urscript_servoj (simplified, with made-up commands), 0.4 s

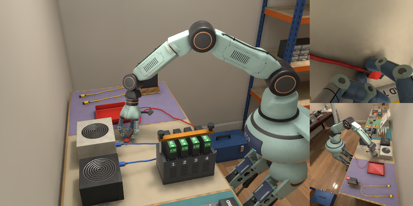R joints 17 48 75 28 47 -95, 595 -114 13, 16 26 -95, 49 82 31, 25, tips 0 28 102, 15 8 146, -14 8 146. Torso joints 239. Base. Camera 688 898 757, -18 -85 -49, -98 22 -2
servoj([0.2980, 0.8326, 1.3176, 0.4905, 0.8129, -1.6635])
rq_move(210)
set_thumb([0.000, 0.028, 0.102])
set_index([0.015, 0.008, 0.146])
set_middle([-0.014, 0.008, 0.146])
set_torso([0.239])
set_base([0.000, 0.000, 0.0000])

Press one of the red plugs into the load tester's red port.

servoj([0.2921, 0.8418, 1.3086, 0.4891, 0.8104, -1.6573])
rq_move(205)
set_index([0.016, 0.011, 0.148])
set_middle([-0.016, 0.010, 0.147])
set_base([0.000, 0.000, 0.0001])
